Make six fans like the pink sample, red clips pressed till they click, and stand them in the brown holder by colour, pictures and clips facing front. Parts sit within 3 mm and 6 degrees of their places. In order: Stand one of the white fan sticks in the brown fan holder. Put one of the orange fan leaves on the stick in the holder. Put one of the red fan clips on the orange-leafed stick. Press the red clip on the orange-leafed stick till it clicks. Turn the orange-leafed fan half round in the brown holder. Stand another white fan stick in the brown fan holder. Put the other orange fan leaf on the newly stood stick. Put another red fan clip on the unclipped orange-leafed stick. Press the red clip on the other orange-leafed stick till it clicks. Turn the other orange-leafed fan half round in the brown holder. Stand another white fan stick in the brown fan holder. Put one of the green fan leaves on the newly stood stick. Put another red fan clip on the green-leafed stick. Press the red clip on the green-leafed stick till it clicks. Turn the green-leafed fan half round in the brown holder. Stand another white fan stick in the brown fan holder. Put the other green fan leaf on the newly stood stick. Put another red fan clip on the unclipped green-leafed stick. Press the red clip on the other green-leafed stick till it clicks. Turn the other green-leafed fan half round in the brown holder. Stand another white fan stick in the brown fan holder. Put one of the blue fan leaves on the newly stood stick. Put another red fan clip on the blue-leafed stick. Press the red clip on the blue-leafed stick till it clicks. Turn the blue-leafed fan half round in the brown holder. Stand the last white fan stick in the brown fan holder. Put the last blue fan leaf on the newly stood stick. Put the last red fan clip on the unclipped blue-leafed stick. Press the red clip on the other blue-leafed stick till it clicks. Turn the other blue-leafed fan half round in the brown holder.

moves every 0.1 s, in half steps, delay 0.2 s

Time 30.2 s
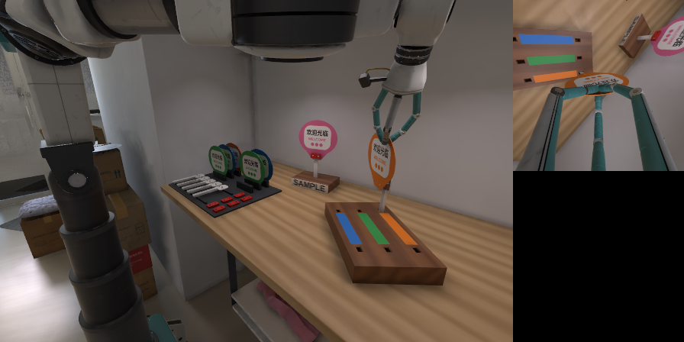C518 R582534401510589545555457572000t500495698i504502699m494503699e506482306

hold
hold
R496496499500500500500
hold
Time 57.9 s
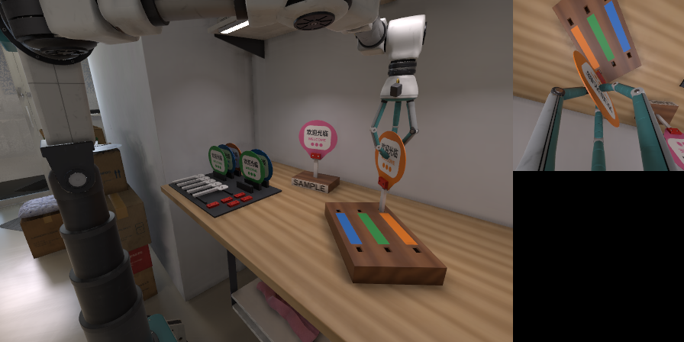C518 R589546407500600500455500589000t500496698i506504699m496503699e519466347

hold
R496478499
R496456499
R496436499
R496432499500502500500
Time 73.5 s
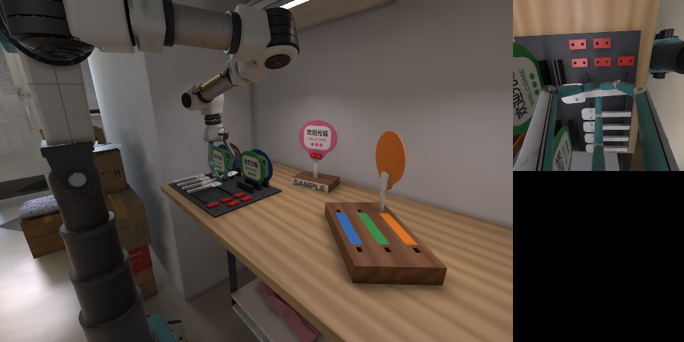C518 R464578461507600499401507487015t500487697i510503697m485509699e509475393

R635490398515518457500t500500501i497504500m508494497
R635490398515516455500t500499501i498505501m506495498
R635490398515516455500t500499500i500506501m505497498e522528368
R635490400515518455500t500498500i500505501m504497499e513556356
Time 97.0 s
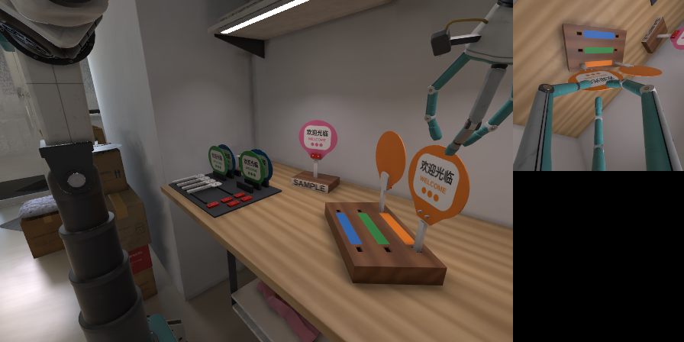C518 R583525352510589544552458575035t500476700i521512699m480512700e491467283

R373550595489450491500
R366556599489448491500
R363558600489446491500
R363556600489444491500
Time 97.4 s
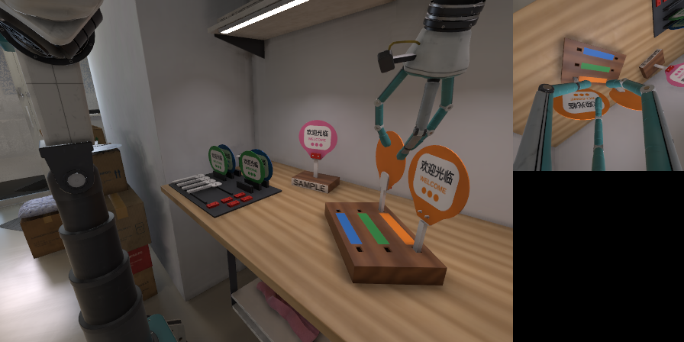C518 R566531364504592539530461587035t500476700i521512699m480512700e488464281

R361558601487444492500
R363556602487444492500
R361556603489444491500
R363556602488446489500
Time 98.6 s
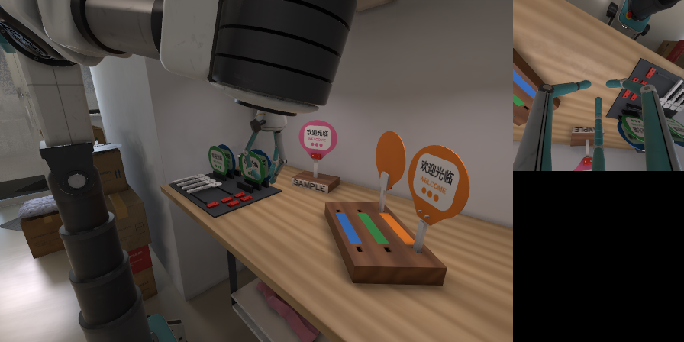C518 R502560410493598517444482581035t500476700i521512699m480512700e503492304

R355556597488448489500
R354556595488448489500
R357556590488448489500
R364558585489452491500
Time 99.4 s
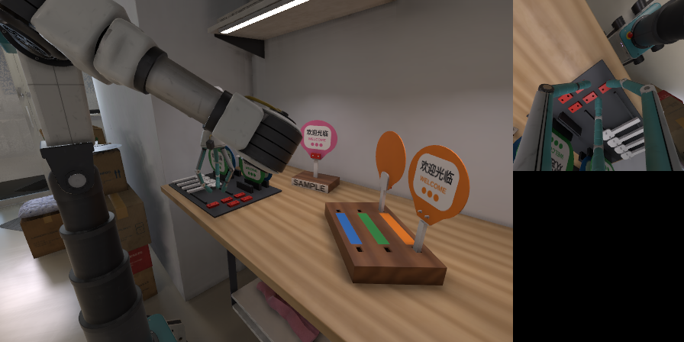C518 R460579437499600501409498541035t500476700i521512699m480512700e503523355

R482532508
R492516503500498500500
hold
hold
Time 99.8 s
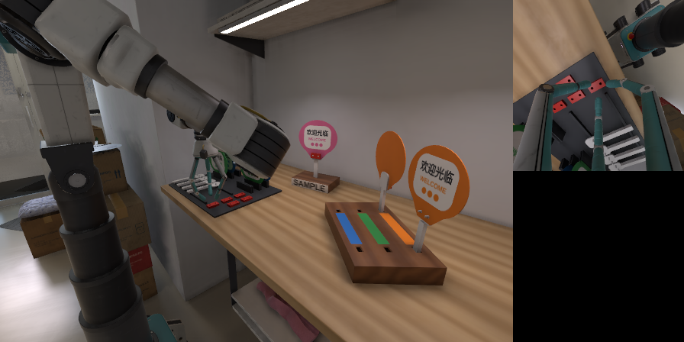C518 R455587441500600500406500535035t500476700i521512699m480512700e499528362

hold
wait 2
R496512499
R496524499500498500500
R496532499
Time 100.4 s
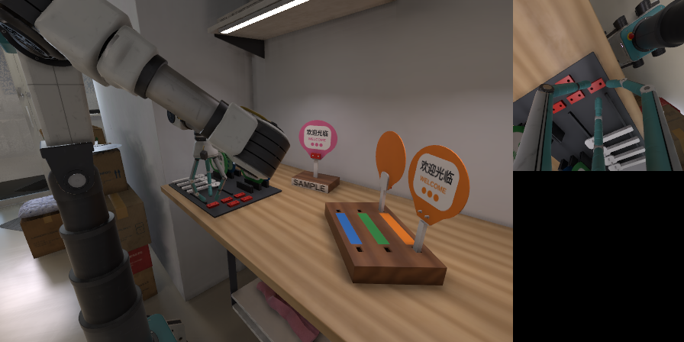C518 R455588441500600500406500535035t500476700i521512699m480512700e499528362

R496532499
R497528499502500499500
R497526499
hold
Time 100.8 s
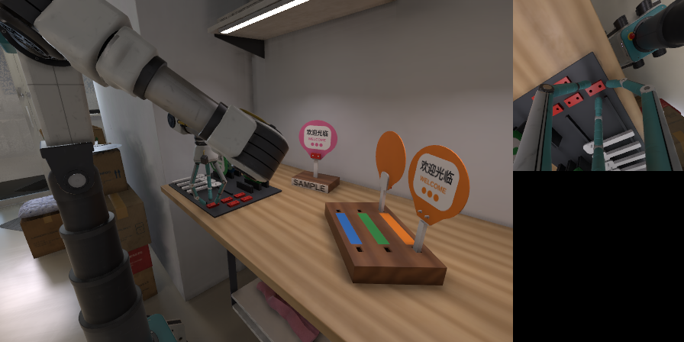C518 R454592440500600500406500534035t500476700i521512699m480512700e498529361

hold
hold
hold
Rt500505500i496498500m504497500
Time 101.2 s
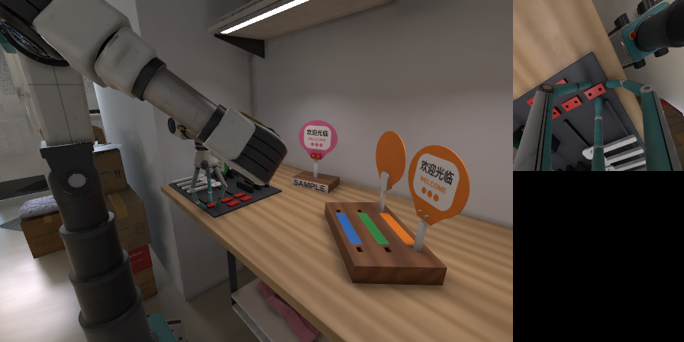C518 R454595440500600500406500534035t500476700i521512699m480512699e497530360

hold
Rt500505500
Rt500505500i496498500m504498500
Rt500505500i496498500m504498500
Rt500500499i496498500m501500500
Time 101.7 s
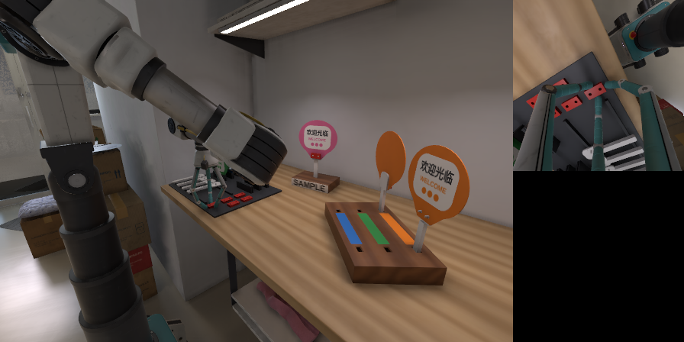C518 R454595440500600500406500534027t500481700i517510699m483510699e497530360

Rt500504498i496497498m505497498
Rt500511496i489493495m513492495
Rt500517495i482490493m520488492
Rt500515495i485491494m518489493
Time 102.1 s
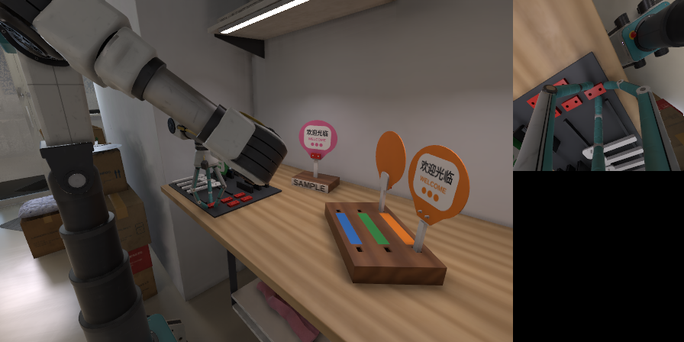C518 R454595440500600500406500534024t500482699i515509699m483510700e497530360

R498490501t500511497i489493496m514490495
R498474501
R498462501m514489494
R496456501
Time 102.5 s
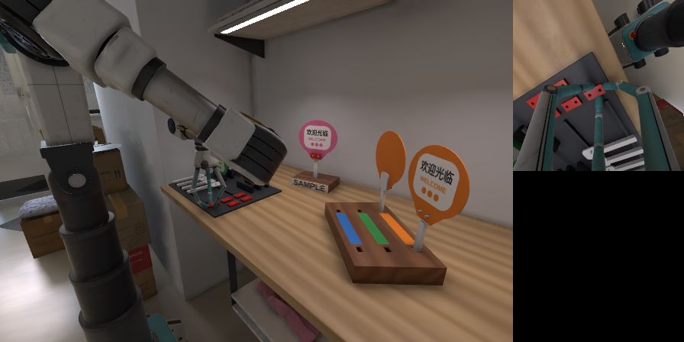C518 R454595440500600500406500534020t500484699i513508698m485510699e497530360

R498466501
R496478501
hold
hold
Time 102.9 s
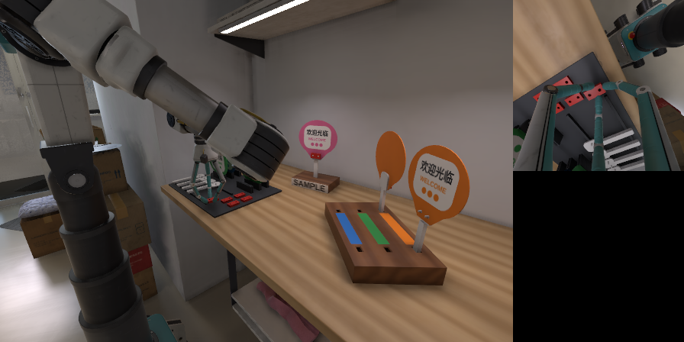C518 R454589440500600500406500534020t500484699i513508698m485509699e498528361

Ri489494496m513488494
R497498499
R497494499
R501478497
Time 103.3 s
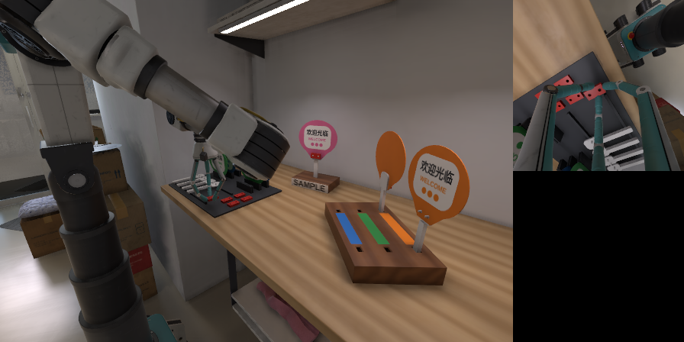C518 R454588440500600500406500534020t500484699i513508698m485509699e498528362

R508462493499498496500e525462504
R533454479494494487500e544432504
R561454461488488477500e559404501
R594466441482484466500e565384493
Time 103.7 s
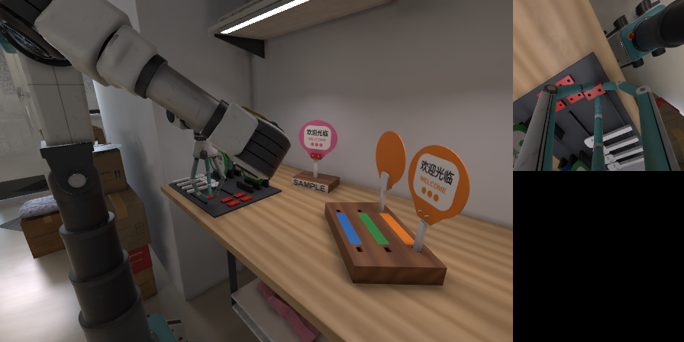C518 R455586440500600500406500534020t500484699i513508698m484509699e499527362

R617478427480480458500t500513496i488493496m516487494e565376485
R633486418476478453500t500515495i486491495m518486493e556384473
R640490413475476451500t500517494i484490493m520485491e540412461
R639490412475476451500t500514495i487492495m517486492e532418458
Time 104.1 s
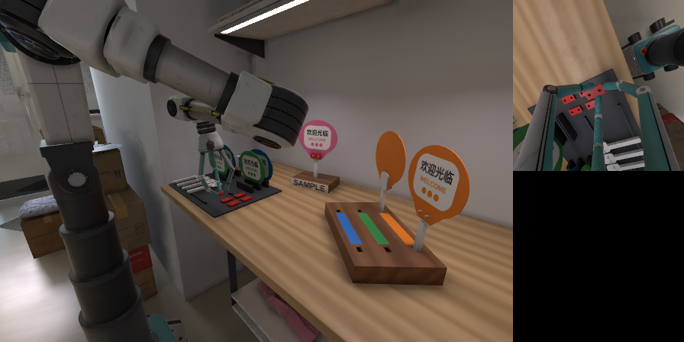C518 R468580432516599494405517526020t500484699i513508698m484509699e509511362

R640492409475476451500t500511497i491494497m514488494e525430449
R640492407477478451500e518442441
R639492405477478451500e512458429
R638490401478478453500e503476415
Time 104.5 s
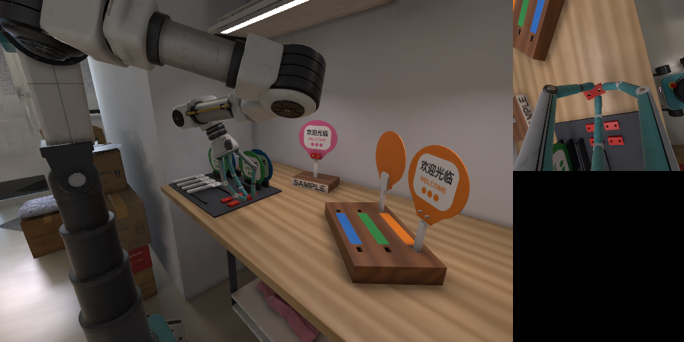C518 R492579418542590486410543510020t500484699i512508698m484509699e515497356

R635490400478478453500e498484406
R634488396477476451500
R631486393477476449500e484502387
R628484390476474447500t499514496i489493496m516487493e470518371
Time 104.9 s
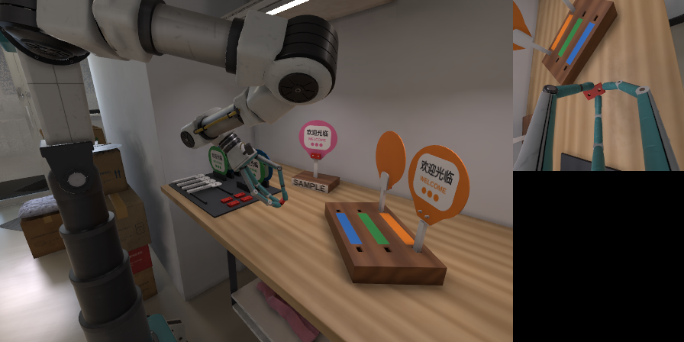C518 R516577402565574482424565493020t500483699i513508698m484509699e516492344

R626482384473474446500t499515495i487492495m518485492e455532357
R623478381473474444500t499517494i484490494m520484491e444530350
R622476379472472442500t499517494e437520356
R623474381475472443500t499517494i485491494e442502376
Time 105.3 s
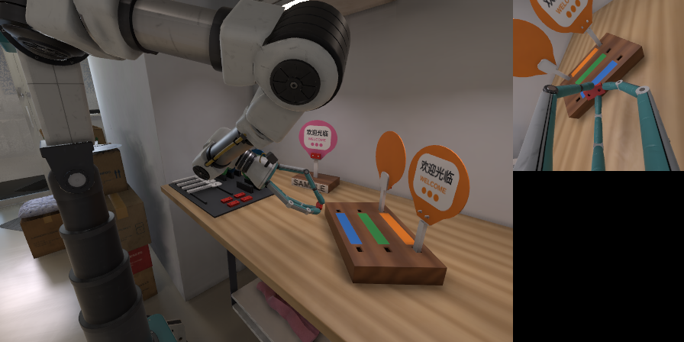C518 R539574386584552484446581476020t500484699i513508698m484509699e512493326

R621476388475474445500
R613480410479478456500
R602486432485482467500t499513496i490492496m517486493
R581492458491488480500t499511496i494494497m514488494
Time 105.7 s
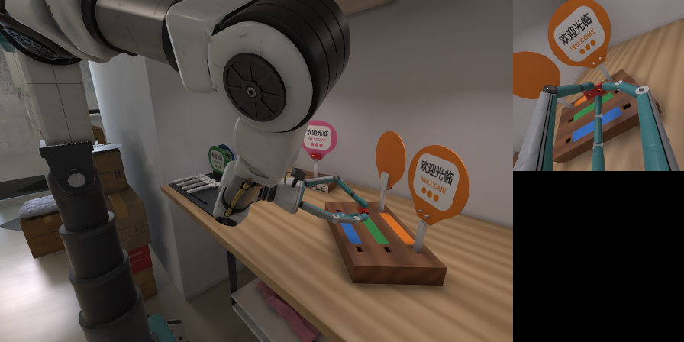C518 R559568368597522492476588458019t500484699i512508698m484508699e504495306

R561494475t499512496m515488493
R534496489t499512496
Rt499512496
R504496499
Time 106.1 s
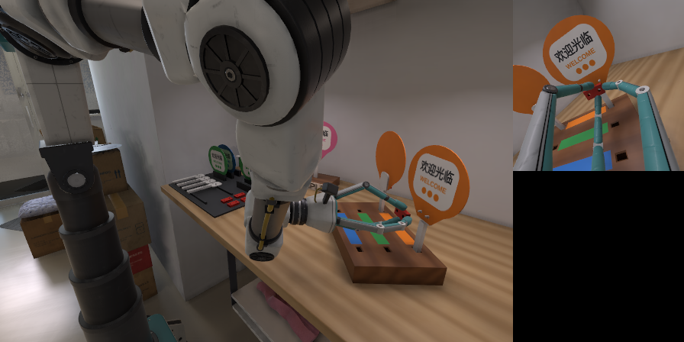C518 R574566359600507498493587451020t500483699i513508698m484508699e501493301

hold
hold
Ri492496498m514487494
R496498501499500498500
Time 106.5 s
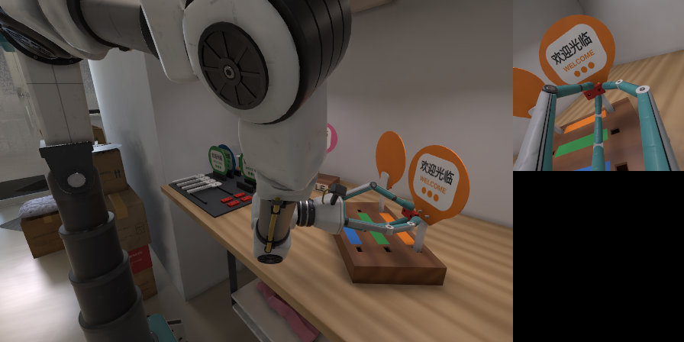C518 R577566358600507499493587451020t500483699i513507698m485509699e501493301

hold
hold
Rt499513496i492495497m515486493
R497496499
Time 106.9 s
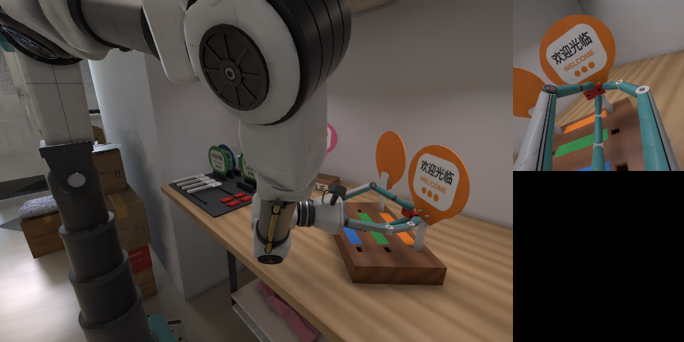C518 R577566359600506499494587451020t500484699i513508699m485509699e502493301

hold
Rt499514496i491494497m516485493
Rt499514496
Rt499515495i490494496m517485492
Rt499515495
R503496501
R516496503498502501500
R524496503498504501500
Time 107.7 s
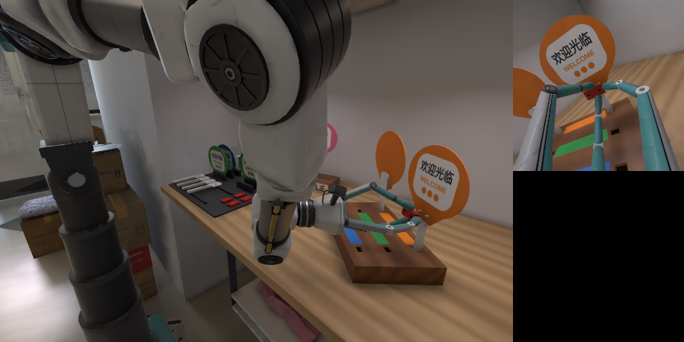C518 R577566358600506499494587451020t500484699i513508699m485509699e502493301

R526496502
R522498501
R517498501
R513498500
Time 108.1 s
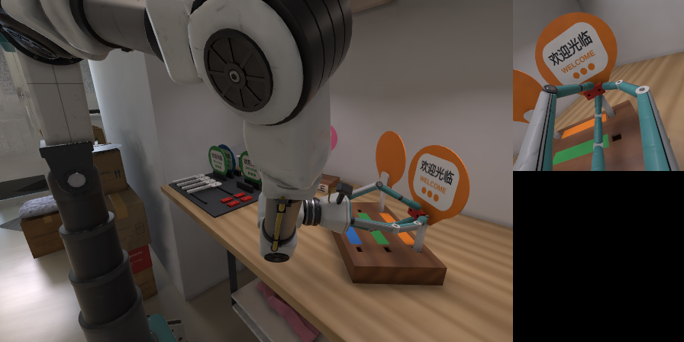C518 R580566359600507497493586450020t500484699i513508699m485509699e502493302

R508496499
hold
hold
hold
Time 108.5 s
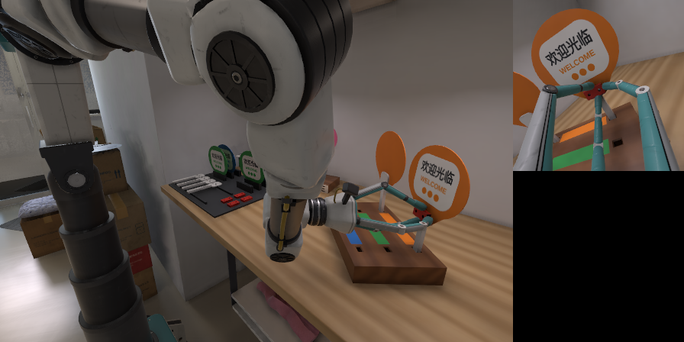C518 R583566358600507497493586450020t500484699i513508699m485509699e502493303

hold
Rt499515495m517484492
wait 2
Rt500508498i495497498m508492497
Rt500500501i500500501m501500500
Rt500499500i501500500m499500500
Rt500498500i501501500m499500500
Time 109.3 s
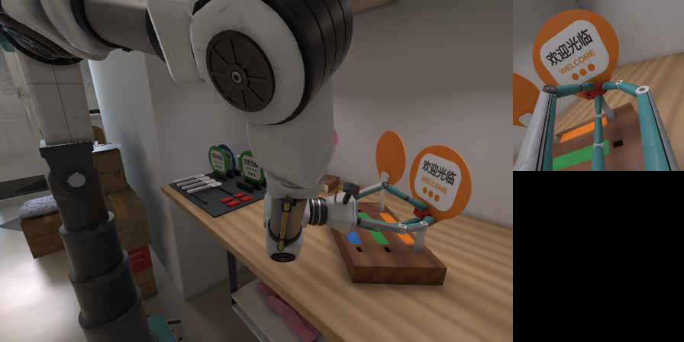C518 R583566358600507497493586450020t500484699i513508699m484509699e502493303

Rt500498499i502501499m499500499
Rt500498500i503501500m498501500
Rt500496500i505503500m496502500
Rt500496500i505503500m495503500
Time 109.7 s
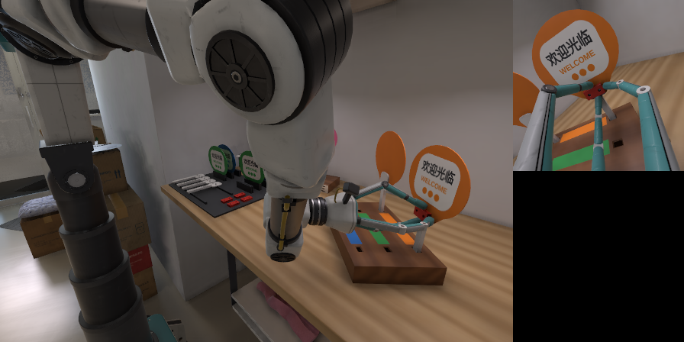C518 R583566358600507497493586450025t500481699i515509699m483510699e502493303

Ri504502500m495503500
Ri502501501m496503501
Rt500499501m499501501
Rm500500501
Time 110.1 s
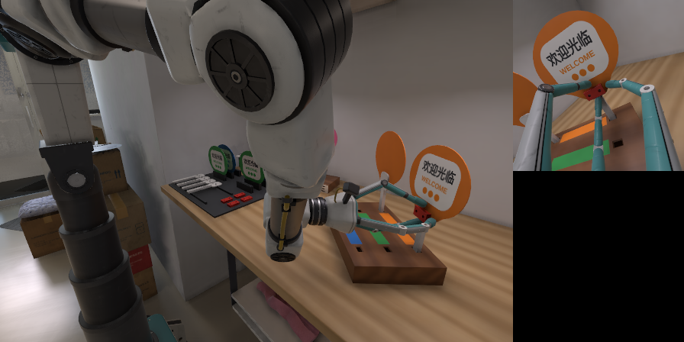C518 R583566358600507497493586450035t500477699i520512699m478513699e502493303

hold
Rm501499500
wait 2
R477496501
R454494503t500498500i502501500m499501500
R434492499506504506500t500496500i504502500m498501500
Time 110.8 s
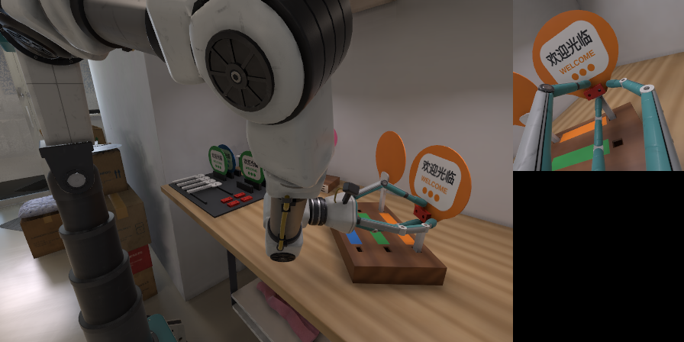C518 R583566358600507497492586450037t500476700i521512700m478513700e502493303

R429488490515508514500
R448484475530516528500i502501500
R473478463543522541500
R497476453552528550500
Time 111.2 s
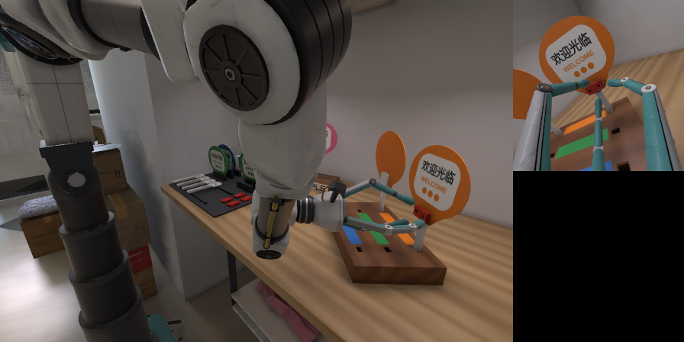C518 R575566358599510496489587452043t500472700i524514700m476514700e501492301

R510474448556530555500
R515474444559530556500
R516472442559530558500
R516472442561530558500
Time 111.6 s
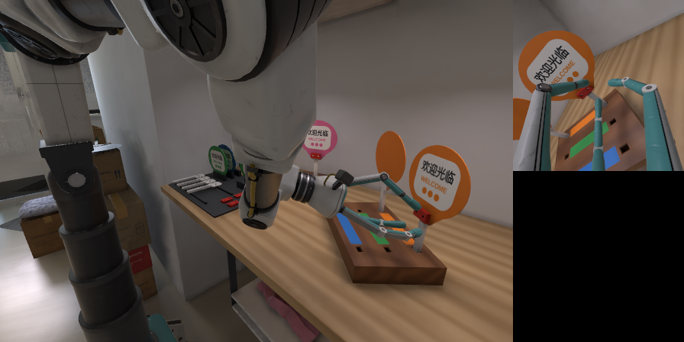C518 R573565351593535488463590478044t500472700i525514700m476514700e496483290

R516474440561530558500e426446430
R516474440561530558500e427458438
R518476439561530558500
R522478438562530559500
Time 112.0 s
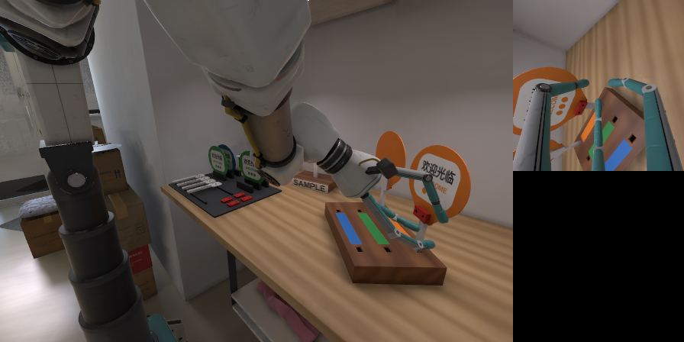C518 R575563341575565490436576514044t500472700i525514700m476514700e485471278

R523480437562530559500
R529482442562532559500
R532482445561532558500
R535484459561532558500
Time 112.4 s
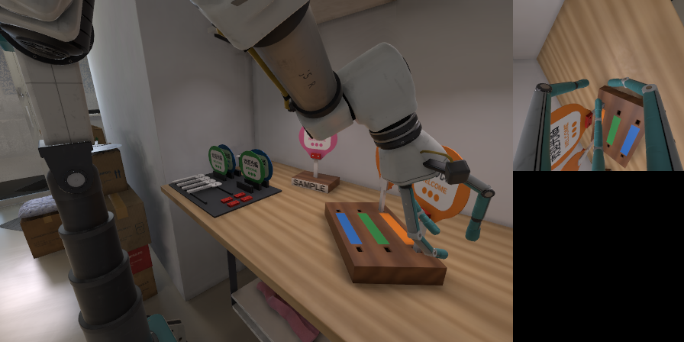C518 R577562332550586505422543546044t500472700i525514700m476514700e476467271

R537484473562530559500
R536482494564530559500
R533480516563528557500
R527480544558528553500
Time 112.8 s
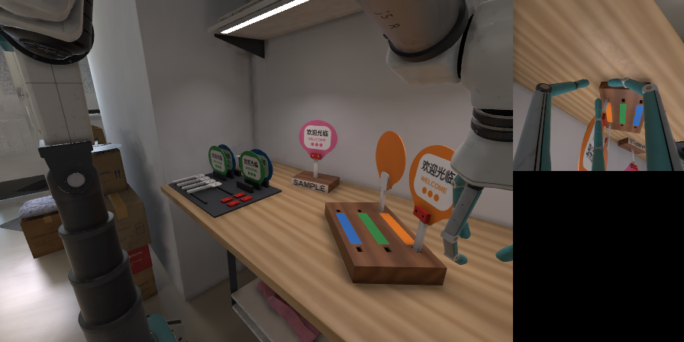C518 R581561325525593528426500567044t500472700i525514700m476514700e479467273

R522486566549524547500
R513498589534516533500
R505514604
R499524610509504508500
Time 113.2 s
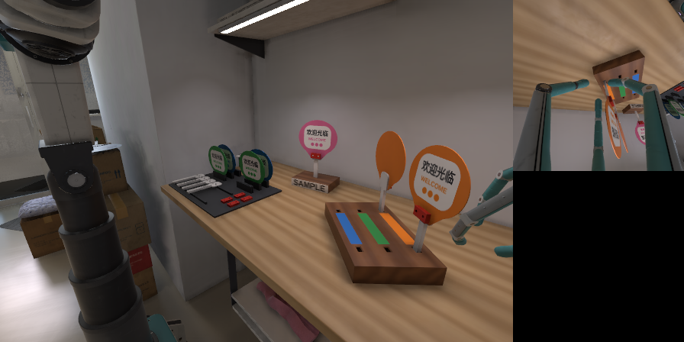C518 R585558330504584555443457570044t500472700i525514700m476514700e492471285

R494528609
R495528599
R496522582
R496516563
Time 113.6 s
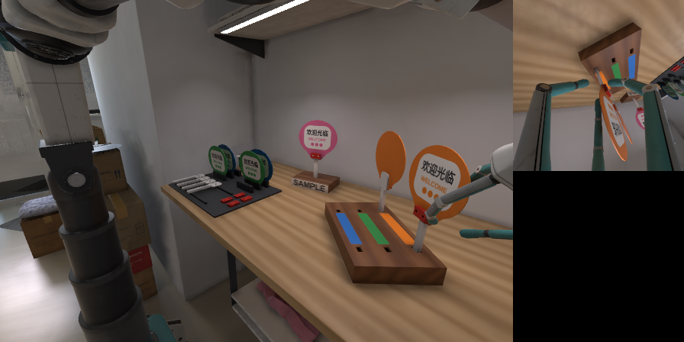C518 R586561347500579562449447568044t500472700i525514700m476514700e499474292

R496510546
R495506529
hold
hold
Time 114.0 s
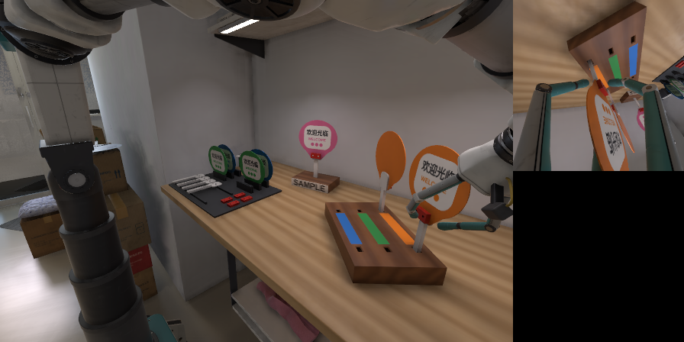C518 R587565359500579562450447568044t500472700i525514700m476514700e501475295

R496496501
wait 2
Rt500506500i495497500m505497500
hold
Rt500506500i495497500m505497500
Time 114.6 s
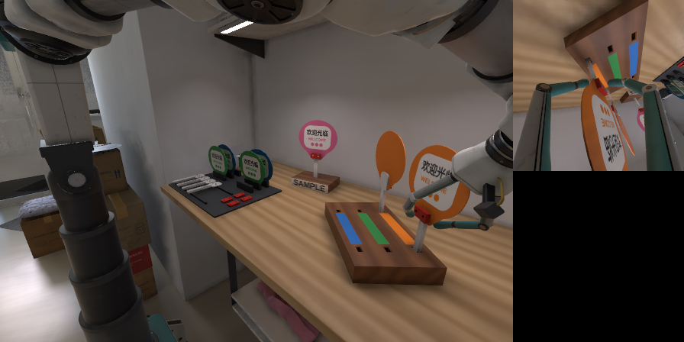C518 R586566361500579562450447568044t500472700i525514700m476514700e501475296

Rt500506500i495497500m505497500
Rt500506500i495497500m505497500
Rt500506500i495497500m505497500
Rt500506500i495497500m505497500
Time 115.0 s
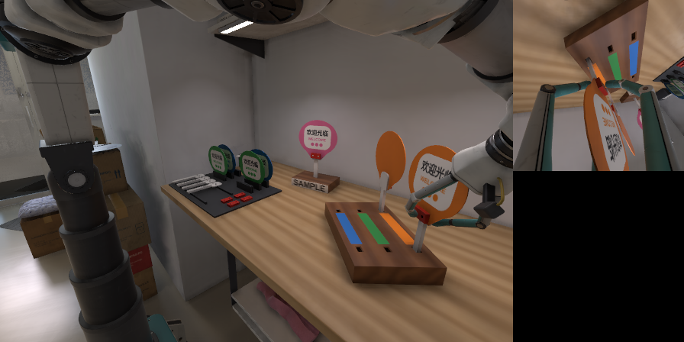C518 R587566361500579562450447568029t500479700i519511700m482510700e501475296

Rt500506500i499500500m506498500
Rt500501499m506498499
Rm506497499
Rm506497500
